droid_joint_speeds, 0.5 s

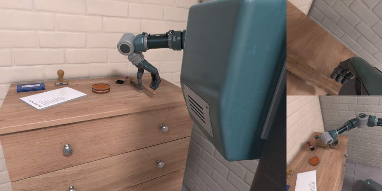R joints 90 -9 -100 57 71 -111 137, 585 90 36, -1 -1 -100, 27 -96 1, 36, tips 15 22 124, 21 72 125, 4 74 125, -12 74 122, -27 76 109. Torso joints 727. Camera -243 255 310, 92 -17 -35, -16 -99 6

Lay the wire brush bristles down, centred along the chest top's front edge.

[0.00, -0.02, 0.00, -0.03, 0.00, 0.00, -0.01, 0.87, 0.000, 0.028, 0.000, 0.000, -0.028, 0.000, 0.000, -0.029, -0.001, 0.000, -0.026, 0.000, 0.000, -0.026, 0.000, 0.000]
